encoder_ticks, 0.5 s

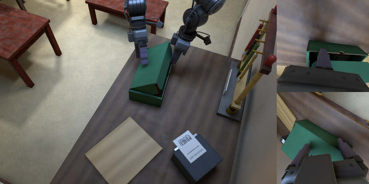R joints -33 -2 -12 110 23 -44 83, 331 -210 87, 52 -8 -85, -84 11 -53, 94. L joints 66 1 -119 74 -40 -12 33, 383 -82 81, 1 -26 -96, 80 -58 17, 0. Torso joints 648. Base. Camera 895 -438 760, -51 19 -84, 35 94 0
1675,2027,1915,3303,2308,1544,2996,94,2795,2064,698,2889,1588,1915,2429,0,648,0,0,2048

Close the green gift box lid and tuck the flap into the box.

1691,2020,1922,3283,2301,1526,3003,94,2796,2066,699,2893,1588,1915,2429,0,648,0,0,2048
